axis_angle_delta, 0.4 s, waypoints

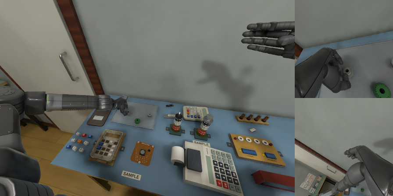R 461 -112 505, -19 98 -3, 98 19 -1, 96, tips 15 -12 123, 21 106 124, 4 106 125, -13 107 122, -28 104 102. L 517 344 24, 15 -32 -93, -91 -42 0, 16, tips 17 -25 106, 17 -69 108, 6 -43 74, -10 -40 66, -22 -39 60. Camera 103 32 566, 70 28 -66, 36 -93 -2

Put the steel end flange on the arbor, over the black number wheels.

right position: 0.0 0.0 0.0; rotation: 0.42 -0.90 0.12 0.1
left position: 0.2 -0.5 -1.9; gripper: 1.7; thumb: 0.0 0.1 0.1; index: 0.0 0.0 0.0; middle: 0.0 0.0 0.0; ring: 0.0 0.0 0.0; little: 0.0 0.0 0.0
